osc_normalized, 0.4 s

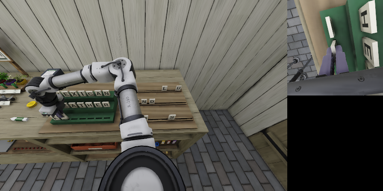R 571 468 95, 0 19 -98, 100 1 0, 6. Base. Camera 249 -3 597, 67 -2 -74, -3 -100 0

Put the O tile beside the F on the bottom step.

[-0.002, 0.002, -0.100, 0.000, 0.000, 0.000, 1.00, 0.000, 0.000, 0.000]
